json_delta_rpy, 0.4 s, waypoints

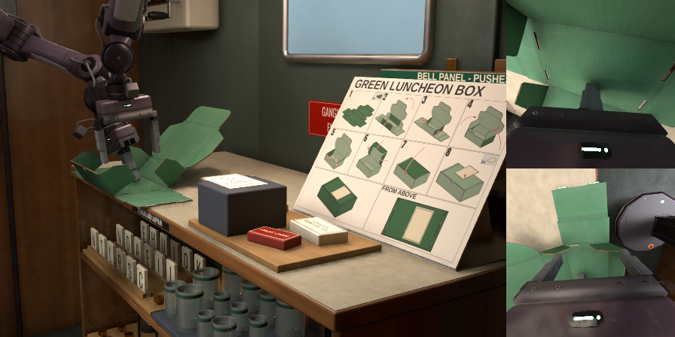R 414 -93 947, 11 1 -99, -99 0 -11, 110. L 465 26 867, 26 -29 -92, -2 95 -31, 0. Base. Camera -57 -1397 1161, 51 84 -18, 86 -52 0

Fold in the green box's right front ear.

{"right": {"position": {"x": 58.1, "y": 0.9, "z": -7.4}, "rotation": {"roll": -0.4, "pitch": 9.4, "yaw": 0.0}}, "left": {"position": {"x": -1.3, "y": 1.7, "z": -7.8}, "rotation": {"roll": 0.3, "pitch": 0.3, "yaw": -0.3}}, "base": {"forward": 0.0, "left": 0.1, "turn_left": 0.0}}
